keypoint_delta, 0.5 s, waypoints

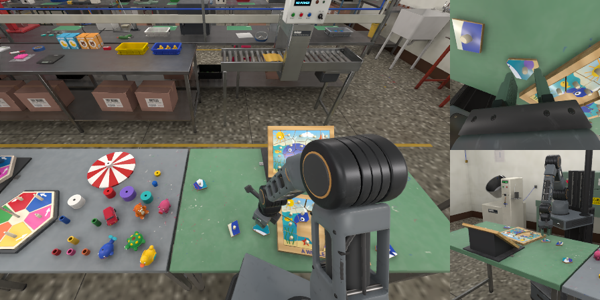R 150 711 288, 0 100 0, 68 0 74, 34. Base. Camera 776, 0 74 68, 100 0 0

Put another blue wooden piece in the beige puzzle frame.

R499532498500499500499499501 B500500500
